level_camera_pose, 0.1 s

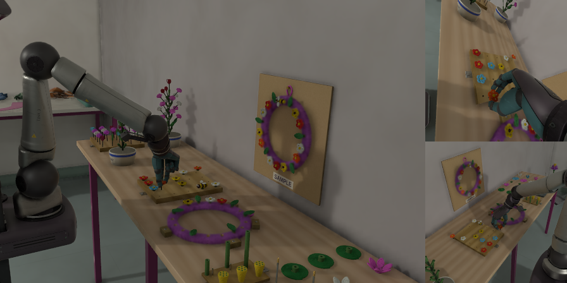R -152 481 1238, 0 100 0, 18 0 98, 24, tips 14 27 125, 24 67 126, 6 65 125, -9 40 60, -21 41 54. Base. Camera 557, 1 26 96, 100 -3 0
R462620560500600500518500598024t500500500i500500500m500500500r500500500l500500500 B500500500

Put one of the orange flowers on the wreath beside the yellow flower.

R468617552500600500490500599010t502515496i499492498m500494498r500500498l500500498
